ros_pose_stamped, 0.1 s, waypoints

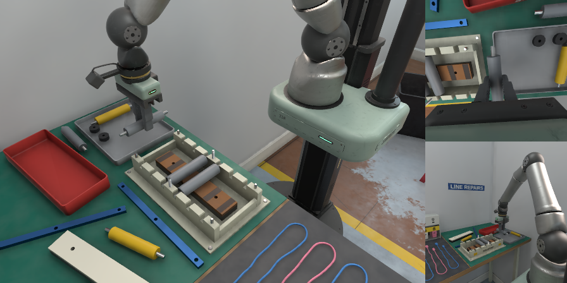R 489 -172 86, 0 0 -100, 2 -100 0, 23. Base. Camera 786 392 539, -52 -57 -64, -73 68 -1
pose: {position: {x: 0.4891, y: -0.1721, z: 0.0860}, orientation: {x: -1.000, y: -0.009, z: 0.001, w: 0.001}}
gripper: {position: 0.0227}
base: {forward: 0.0000, left: 0.0000, turn_left: 0.000}

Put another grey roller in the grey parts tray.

pose: {position: {x: 0.4861, y: -0.2784, z: 0.0560}, orientation: {x: -1.000, y: -0.008, z: 0.000, w: 0.000}}
gripper: {position: 0.0000}
base: {forward: 0.0000, left: 0.0004, turn_left: 0.001}
